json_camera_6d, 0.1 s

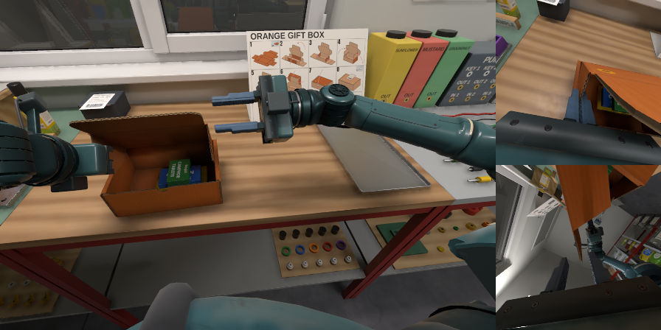R -49 -88 372, -99 10 -10, 11 99 -8, 38. L -291 0 425, -12 5 99, 99 -8 12, 2. Base. Camera 1210, 0 -74 -68
{"right": {"position": [-0.049, -0.088, 0.372], "rotation": [-0.089, 0.090, 0.992, 0.112, 0.990, -0.080], "gripper": 0.038}, "left": {"position": [-0.291, 0.000, 0.425], "rotation": [-0.084, -0.996, 0.037, 0.990, -0.079, 0.120], "gripper": 0.002}, "base": [0.000, 0.000, 0.000]}

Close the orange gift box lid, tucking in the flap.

{"right": {"position": [-0.074, -0.085, 0.368], "rotation": [-0.091, 0.068, 0.994, 0.113, 0.992, -0.058], "gripper": 0.027}, "left": {"position": [-0.291, 0.000, 0.425], "rotation": [-0.084, -0.996, 0.031, 0.989, -0.079, 0.123], "gripper": 0.000}, "base": [0.000, 0.000, 0.000]}
